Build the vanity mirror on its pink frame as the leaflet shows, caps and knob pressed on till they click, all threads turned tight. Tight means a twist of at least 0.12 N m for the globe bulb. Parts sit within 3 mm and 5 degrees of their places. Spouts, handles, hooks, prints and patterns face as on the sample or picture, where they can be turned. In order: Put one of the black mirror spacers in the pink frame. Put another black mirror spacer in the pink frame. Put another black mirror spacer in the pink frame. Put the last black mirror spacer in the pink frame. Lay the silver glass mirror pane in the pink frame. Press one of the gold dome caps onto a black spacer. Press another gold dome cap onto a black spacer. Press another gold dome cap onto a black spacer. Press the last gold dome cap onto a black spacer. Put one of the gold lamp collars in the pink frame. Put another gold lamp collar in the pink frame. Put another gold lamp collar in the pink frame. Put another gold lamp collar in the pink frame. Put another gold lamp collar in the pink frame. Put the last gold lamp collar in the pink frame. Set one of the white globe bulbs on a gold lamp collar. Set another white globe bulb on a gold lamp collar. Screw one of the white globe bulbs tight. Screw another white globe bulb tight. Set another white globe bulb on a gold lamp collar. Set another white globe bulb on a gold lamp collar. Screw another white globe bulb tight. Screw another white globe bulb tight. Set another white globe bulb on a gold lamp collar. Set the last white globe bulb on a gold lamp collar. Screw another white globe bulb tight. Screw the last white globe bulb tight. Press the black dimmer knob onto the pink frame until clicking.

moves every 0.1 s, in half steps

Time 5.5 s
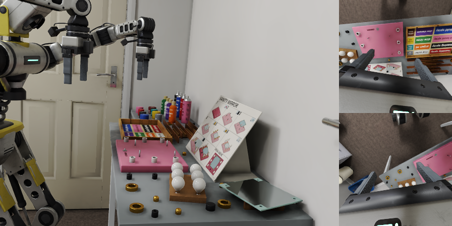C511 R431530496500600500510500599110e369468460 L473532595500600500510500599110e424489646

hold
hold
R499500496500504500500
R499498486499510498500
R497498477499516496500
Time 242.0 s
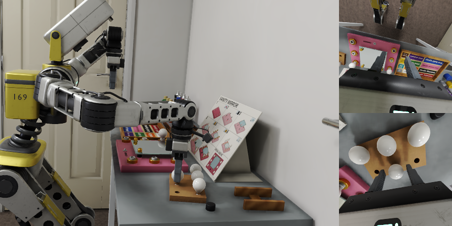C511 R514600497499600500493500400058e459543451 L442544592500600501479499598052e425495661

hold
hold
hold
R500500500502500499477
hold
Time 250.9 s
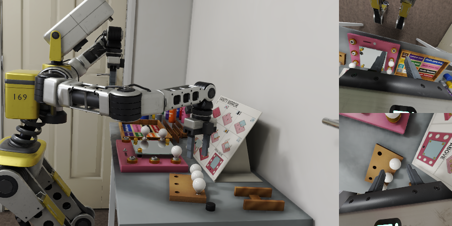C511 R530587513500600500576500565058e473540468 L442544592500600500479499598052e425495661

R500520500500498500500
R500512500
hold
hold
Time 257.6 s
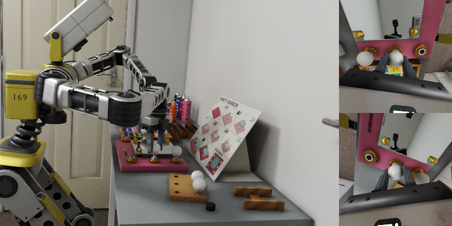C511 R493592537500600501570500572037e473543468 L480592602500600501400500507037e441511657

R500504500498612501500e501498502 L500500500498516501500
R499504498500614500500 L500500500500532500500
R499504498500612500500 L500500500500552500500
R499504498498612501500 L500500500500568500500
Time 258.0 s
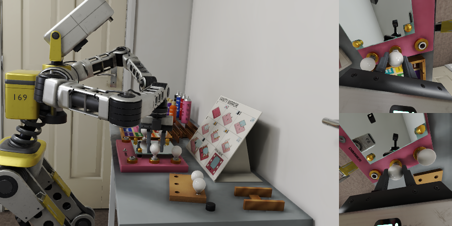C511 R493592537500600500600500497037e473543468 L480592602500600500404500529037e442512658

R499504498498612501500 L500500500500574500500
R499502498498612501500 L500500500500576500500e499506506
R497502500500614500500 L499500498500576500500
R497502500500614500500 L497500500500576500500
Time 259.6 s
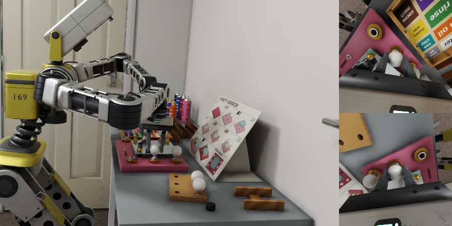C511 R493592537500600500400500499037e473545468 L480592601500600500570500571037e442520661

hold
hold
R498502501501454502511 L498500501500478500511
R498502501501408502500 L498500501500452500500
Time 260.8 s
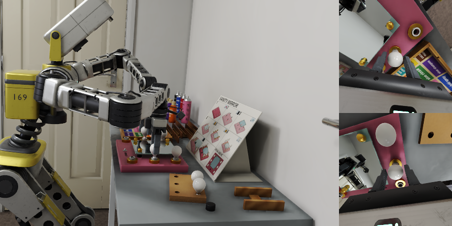C511 R493592537499600500531500405048e473544468 L479592602499600500427499568048e442515659

R500500500502390499500 L500500500500396500500e498482491
R500500500500390500500e501492502 L502498499500396500500
R500500500500388500500 L500500500500394500500
R500500500500388500500 L500500500502394499500
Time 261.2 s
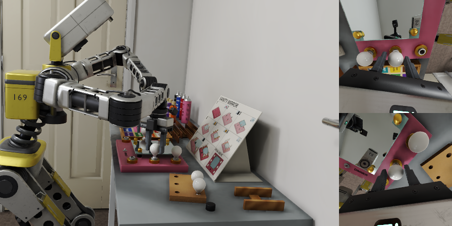C511 R493592537500600500591500459048e473543468 L479592602500600500400500497048e441511657

R500500500500388500500 L500500500502396499500
R500500500500388500500 L500500500500396500500e498478488
R500500500500390500500 L500500500500394500500
R500500500500390500500 L500500500500394500500
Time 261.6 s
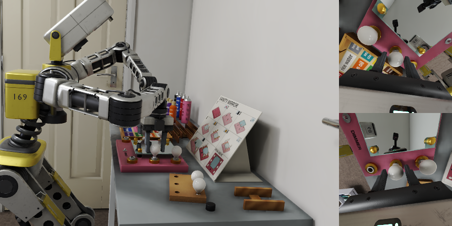C511 R493592537500600500592500539048e473543468 L480592602500600500432500427048e441507655

R500500500500388500500 L500500500500396500500
R500500500500388500500 L500500500500396500500
R500500500500390500500 L500500500502394499500e499492493
R500500500500390500500 L500500500502394499500
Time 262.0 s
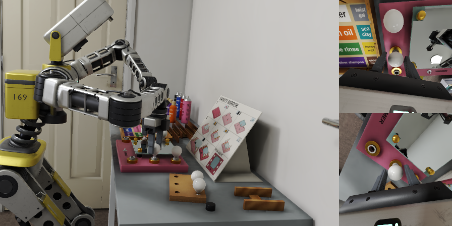C511 R493592537500600500543500590048e473543468 L480592602500600500494500400048e441504653

R500500500500388500500e500492500 L500500500500396500500e500498497
R500498500500388500500 L500500500500396500500e500500500
R500500500500390500500 L500500500500394500500e500504503
R500500500500390500500 L500500500500398500500e500502503
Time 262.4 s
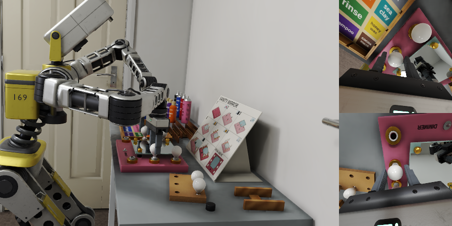C511 R493592537500600500453500588048e473542468 L480592602500600500573500431048e441504653

R500500500500388500500 L500500500500416500500
R500500500500396500500 L498500501500440500500
R500500500498436501500 L500500500500468500500
R500500500498476501500
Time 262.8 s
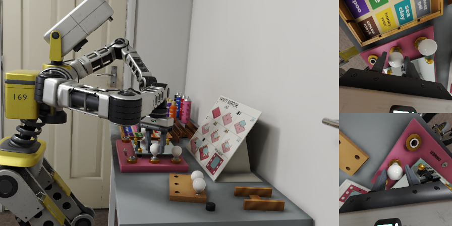C511 R493592537500600500411500546048e473542468 L480592602500600500593500463048e441503652

R500500500500496500500 L500500500500498500500
hold
hold
R500500500500544500488 L500500500500522500488
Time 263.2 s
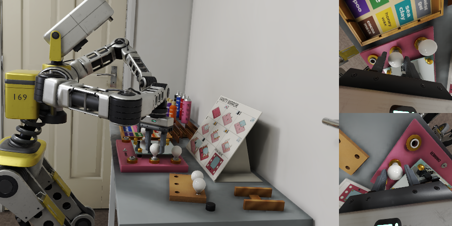C511 R493592537500600500413500549046e473542468 L479592602500600500592500462042e441503652

R500502500500588500500 L500500500500548500500
R498502501500606500500 L500500500500574500497
R498502501500608500500 L500500500500594500500
R498502501500610500500e500500500 L500500500500602500500
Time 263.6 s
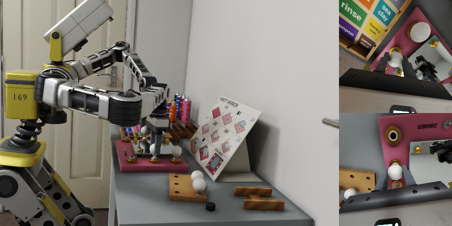C511 R493592537500600500473500596037e473543468 L480592602500600500555500417037e441506654

R498502501500612500500 L498500501500604500500
R500502500500612500500 L498500501500604500500
R500502500500612500500 L498500501501604502500
R500502500500612500500 L498502501501604502500e501514507
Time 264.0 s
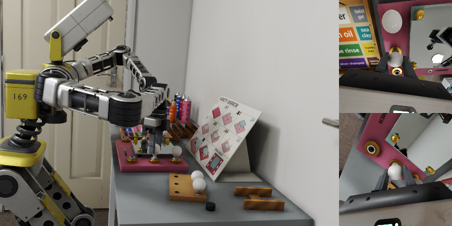C511 R493592537500600500544500590037e473543468 L480592602500600500491500400037e442511657

R500502500500610500500e501494502 L498502501500604500500
R500502500500610500500 L498500501500604500500
R500502500500612500500 L498500501501604502500
R499502498500612500500 L498500501501604502500e502512506
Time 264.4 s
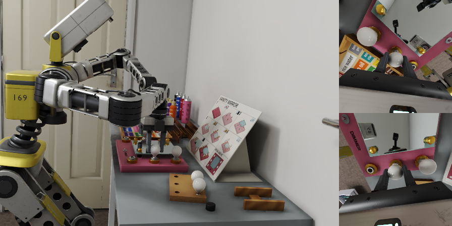C511 R493592537500600500598500518037e473543468 L480592601500600500418500443037e442514658

R497502500500612500500 L498500501500604500500
R497502500500612500500 L498500501498604501500
R498502501500610500500 L498502501501604502500e501510504
R497502500500610500500 L500500503500604500500
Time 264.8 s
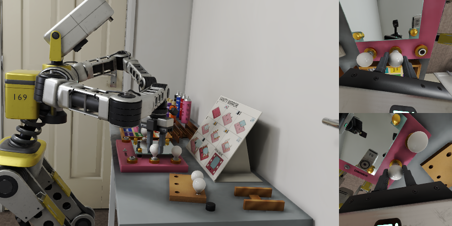C511 R493592537500600500580500440037e473543468 L480592601500600500402500517037e442517660

R497502500500610500500 L500500503501604502500
R497502500498612501500 L500500503501604502500
R497502500498612501500 L500500503500604500500e501508502
R497502500500610500500 L500502503500604500500
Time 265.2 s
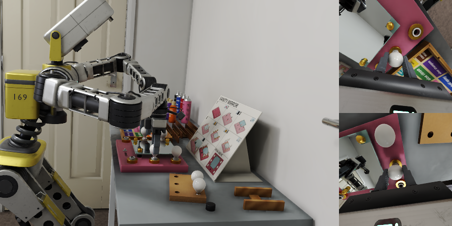C511 R494593537500600500509500400037e473544468 L479592601500600500442500581037e442520661

R497502500500610500500 L501502502501604502500
R497502500498612501500 L501502502501604502500
R498502501501612502500e500498500 L501502502500604500500e500508503
R498502501501610502500 L501502502500604500500
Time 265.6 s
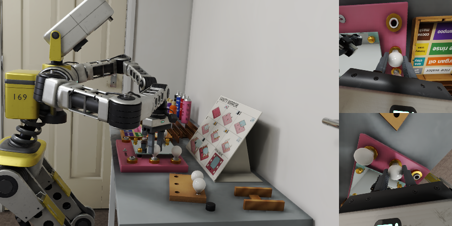C511 R493593537500600500440500420037e473545468 L479592602500600500506500600037e442522661

R498500501500610500500 L500500500500600500500
R498500501498608501500 L500500500500582500500
R498500501501600502500 L500500500500560500500
R498500501501562502500 L500500500500532500500
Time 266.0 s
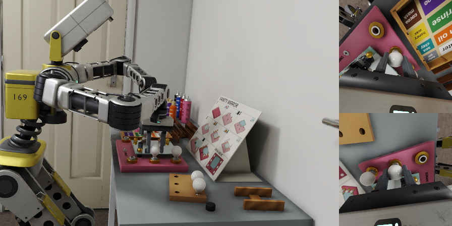C511 R493593537500600500400500492037e473545468 L479592602500600500565500576037e442524662

R498500501500522500500 L500500500500512500500
hold
hold
R498500501500456500511 L500500500500476500511e500492497
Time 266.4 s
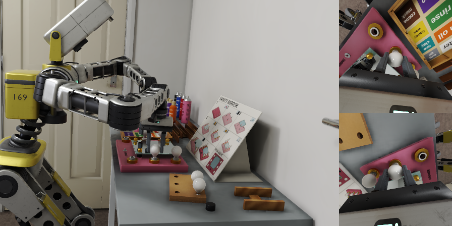C511 R493593537500600500400500493037e473546468 L479592602500600500565500576037e442524662

R498500501500412500500 L500500500500452500500
R500500500500392500500 L500500500500426500500
R500500500500388500500 L500500500500406500500
R500500500500388500500e500492500 L500500500500396500500e499486496
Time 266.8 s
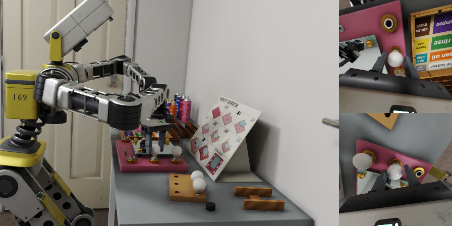C511 R493593537500600500436500423048e473545468 L479592602500600500511500599048e442523662

R500500500500388500500 L500500500500394500500
R502500499500390500500 L500500500500394500500
R502500499500390500500 L500500500500394500500
R500500500500388500500 L500500500500394500500e501486494
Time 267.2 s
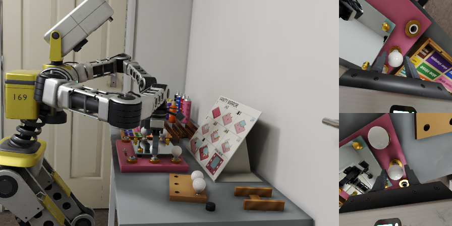C511 R493593537500600500513500401048e473544468 L479592602500600500437500578048e442521661

R500500500500388500500 L500500500500394500500
R500500500500390500500 L500500500500394500500
R500500500500390500500 L500502500500394500500
R500500500500388500500 L500500500502394499500e499484493
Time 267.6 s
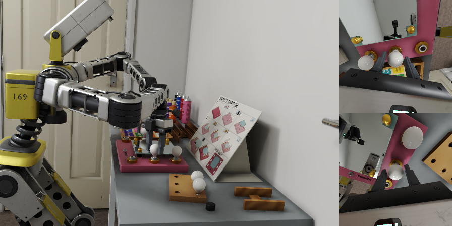C511 R493593537500600500582500443048e473544468 L479593602500600500400500510048e442518660

R500500500500388500500 L500500500502394499500
R500500500500388500500e501490502 L500500500500394500500
R500500500500390500500 L500500500500394500500
R500500500500390500500 L500498500500394500500e500482490
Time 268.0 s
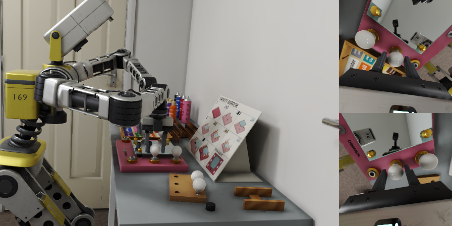C511 R493593537500600500598500522048e473543468 L479593602500600500423500436048e442515659

R500500500501388502500 L500500500500396500500
R500500500501388502500 L500500500500396500500
R500500500500390500500 L500500500500394500500
R500500500500390500500 L500500500500394500500e498480488
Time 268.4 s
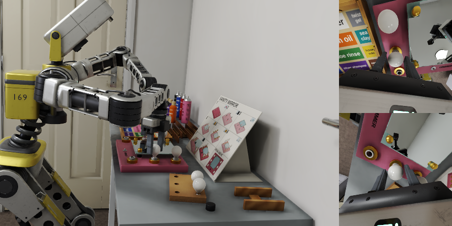C511 R493593537500600500559500581048e473543468 L479593602500600500481500402048e442512657

R500500500500388500500 L500500500502394499500
R500500500500388500500 L500500500500394500500
R500500500500388500500 L500500500500394500500
R500500500500388500500e500494500 L500500500500394500500
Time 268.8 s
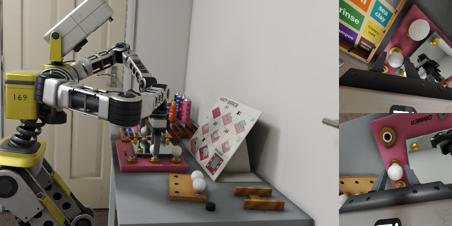C511 R493593537500600500469500595048e473543468 L480593602500600500564500424048e441508655

R500500500500390500500 L500500500500398500500
R500500500500392500500 L500500500500416500500
R500502500500400500500 L500500500501440502500
R500500500500438500500 L500500500501468502500
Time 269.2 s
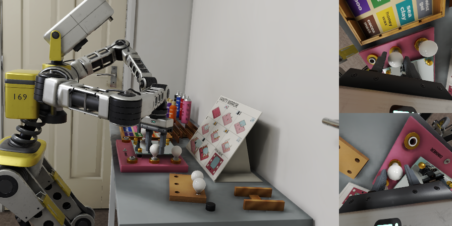C511 R493593537500600500413500549048e473543468 L480593602499600500595501469048e441504653

R500500500500478500500 L500500500
hold
hold
R500500500500544500487 L500500500500522500488
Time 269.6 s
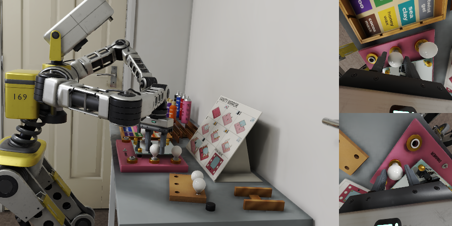C511 R493593537500600500413500549048e473543468 L480592602499600500595501469048e441504652

R500500500500588500500 L500500500500548500500e498504504
R500500500500608500500e500498500 L500500500499574498500
R500500500500610500500 L500500500499594498497
R500500500500610500500 L500500500500604500500
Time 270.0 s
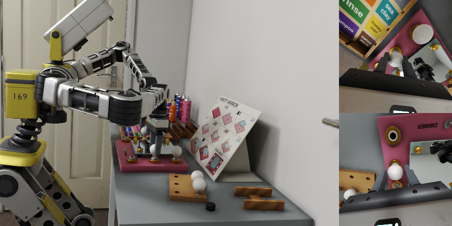C511 R493593537500600500464500593048e473543468 L480593602500600500569500427037e441506654

R500502500500610500500 L500500500500606500500
R500500500500612500500 L500500500498606501496
R500500500500612500500e500500500 L500500500498606501508
R500500500500612500500 L498500501498606501500
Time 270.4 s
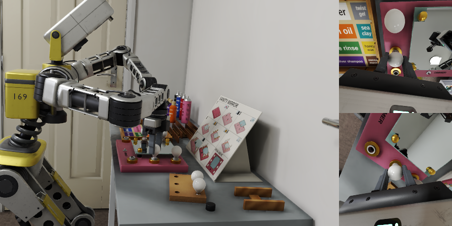C511 R493593537500600500553500585037e473543468 L480593602500600500487500401036e442511657

R500500500500612500500 L498500501498606501500e498514510
R500500500500610500500 L498500501498606501500
R500500500500610500500e500498500 L500500500498606501500
R499500498500612500500 L500500500498606501500
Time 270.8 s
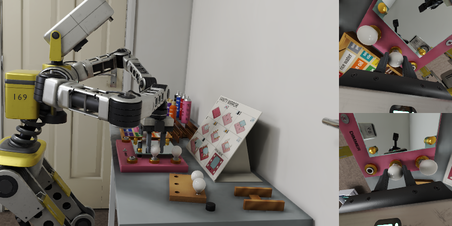C511 R493593537500600500598500518037e473544468 L480593602500600501420500440037e442514658

R499500498500612500500 L498500501498604501500
R499500498498612501500 L498500501498604501500e499512506
R499500498498610501500 L498500501498606501500
R497500500500610500500 L498500501498606501500
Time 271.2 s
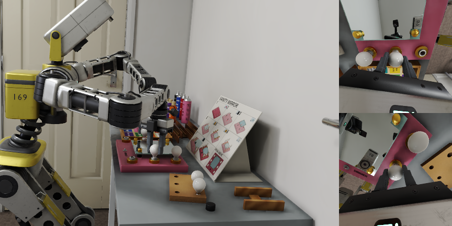C511 R494593537500600500580500440037e473544468 L480593602500600500401500514037e442517660

R497500500500612500500e500498500 L498500501500606503500
R497500500498612501500 L498500501501606502500e501508502
R497500500498610501500 L498500501501606502500
R497500500500610500500 L500500500501606502500
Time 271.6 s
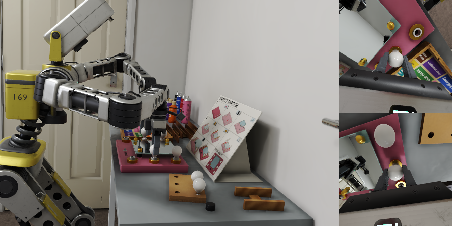C511 R494593537500600500519500402037e473544468 L480593602500600500433500574037e442520661

R497500500500612500500 L500500500501606502500
R497500500500612503500 L498500501501606502500e501506502
R497500500501610502500 L498500501501606502500
R498500501500610500500 L498502501501606502500
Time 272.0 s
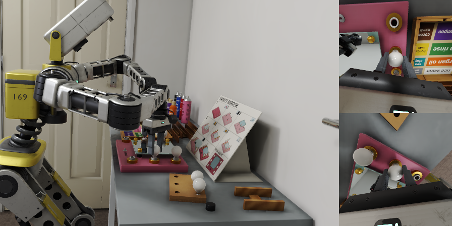C511 R494593537500600500441500420037e473545468 L480593602500600500506500600037e442522662

R498500501498610501500 L500502500501602502500e501508502
R498500501500610500500 L500500500500584500500
R498500501500600500500e501496502 L500500500500560500500
R498500501501562502500 L500500500500534500500
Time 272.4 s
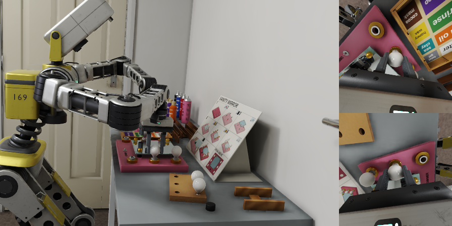C511 R493593537500600500401500486037e473546468 L480593602500600500563500578037e442524662

hold
hold
R498500501498500501500
hold
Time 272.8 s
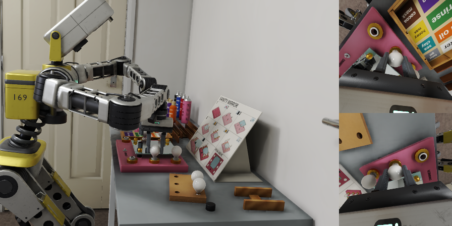C511 R493593537500600500400500496037e473545468 L480593602500600500567500574037e442524662

hold
R498500501501456502511 L500500500500478500511
R498500501501412502500 L500500500500452500500
R498500501500392500500 L500500500500424500500e499488498
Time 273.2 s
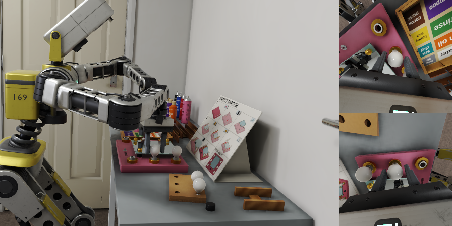C511 R493593537500600500410500456048e473545468 L479593602500600500547500588048e442524662

R500500500500390500500 L500500500500404500500
R500500500500388500500 L500500500501396502500
R500500500500388500500 L498500501501394502500
R500500500500390500500 L500500500502394499500e499484496
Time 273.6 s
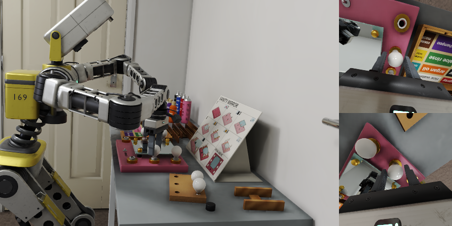C511 R493593537500600500472500404048e473545468 L479593602499600500472500596048e442522661

R500500500500390500500 L500500500502392499500
R502500499500388500500 L500500500500392500500
R500500500500388500500 L500500500500394500500
R500500500500390500500e499492498 L500500500500394500500e499486496
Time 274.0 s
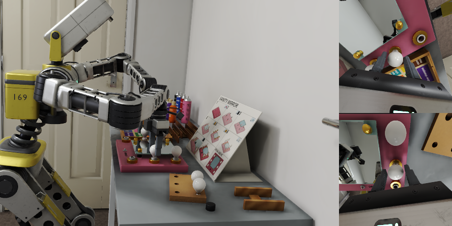C511 R493594537500600500552500414048e473545468 L479593602499600500412499547048e442520660

R500500500501390502500 L500500500500394500500
R500500500501388502500 L500500500502394499500
R500500500500388500500 L500500500502392499500
R500500500500388500500 L500500500500392500500e498484494
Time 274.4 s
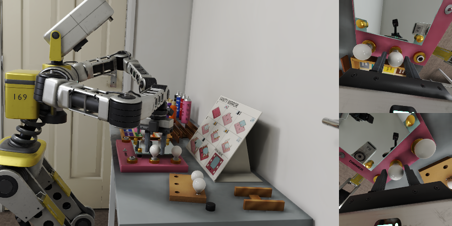C511 R493593537500600500596500470048e473544468 L479593602500600501402500479048e442517659

R500500500500388500500 L500500500500394500500
R500500500500390500500 L500498500502394499500
R500498500500390500500e499492496 L500500500500394500500
R500500500500388500500 L500500500500394500500
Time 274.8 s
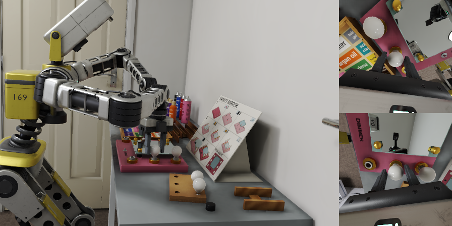C511 R493593537500600500581500559048e473544468 L479593602499600500455500411048e442514658

R500500500500388500500 L500500500502392499500e498480491
R500500500500390500500 L499500498502392499500
R500500500500390500500 L500500500500394500500
R500500500500388500500 L500500500500394500500e498480488
